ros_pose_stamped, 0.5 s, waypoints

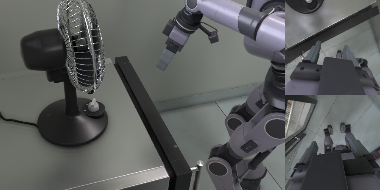R 339 35 233, 0 0 -100, 0 -100 0, 94. L 308 443 176, 36 7 -93, 14 -99 -2, 66. Camera -23 1339 789, 32 -72 -62, -90 -44 4
right_pose: {position: {x: 0.3395, y: 0.0347, z: 0.2334}, orientation: {x: -1.000, y: 0.000, z: 0.000, w: 0.001}}
right_gripper: {position: 0.0940}
left_pose: {position: {x: 0.3083, y: 0.4430, z: 0.1761}, orientation: {x: -0.980, y: -0.069, z: -0.186, w: 0.025}}
left_gripper: {position: 0.0660}

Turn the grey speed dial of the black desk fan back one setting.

right_pose: {position: {x: 0.3396, y: 0.0348, z: 0.2333}, orientation: {x: -1.000, y: 0.000, z: 0.000, w: 0.000}}
left_pose: {position: {x: 0.4175, y: 0.5803, z: 0.1030}, orientation: {x: -0.894, y: -0.149, z: -0.417, w: 0.067}}
